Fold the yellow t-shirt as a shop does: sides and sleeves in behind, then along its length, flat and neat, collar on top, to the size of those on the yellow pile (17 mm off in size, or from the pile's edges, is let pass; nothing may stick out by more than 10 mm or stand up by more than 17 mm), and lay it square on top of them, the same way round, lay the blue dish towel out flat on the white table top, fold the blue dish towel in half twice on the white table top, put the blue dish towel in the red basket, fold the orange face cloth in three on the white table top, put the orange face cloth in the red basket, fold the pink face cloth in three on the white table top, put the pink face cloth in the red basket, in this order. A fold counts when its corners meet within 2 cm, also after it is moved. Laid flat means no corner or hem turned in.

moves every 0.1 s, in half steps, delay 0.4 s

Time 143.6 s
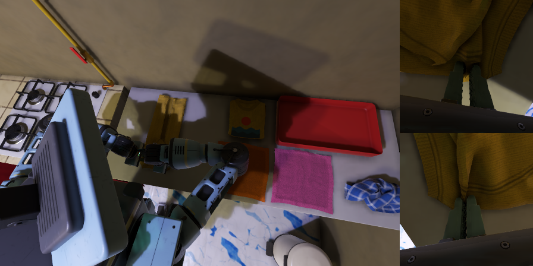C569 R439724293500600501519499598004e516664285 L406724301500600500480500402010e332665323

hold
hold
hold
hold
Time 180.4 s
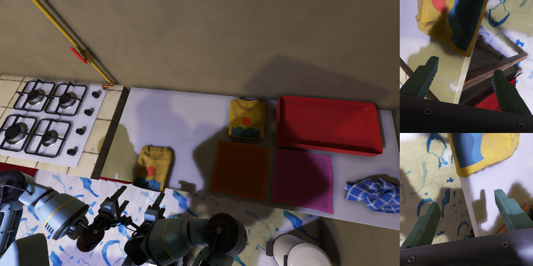C569 R439711250512571569512430571075e504647229 L395710257511570570489571431075e331643261

R479530508530500496500 L509528504531500494500
R482524505523500497500 L506524501524500495500
R488514503517500497500 L504514500516500498500
R495508502510500498500 L502508501509500500500
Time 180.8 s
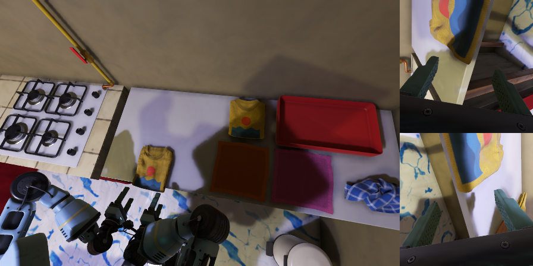C569 R434715253514552584508415552075e491656234 L397715259514552584491585448075e341651260

hold
hold
hold
R500500509 L502498510
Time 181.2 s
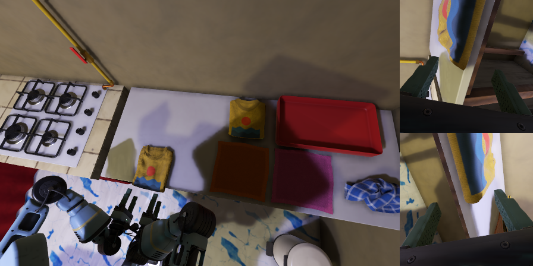C569 R431720254515535592506406535075e482665235 L399720259515535592494594465075e349660258

R503500519 L503500519
R505500528 L503500528498500499500
R505500533497498501500 L504502535e490478507
R505500537 L505500537497500501500
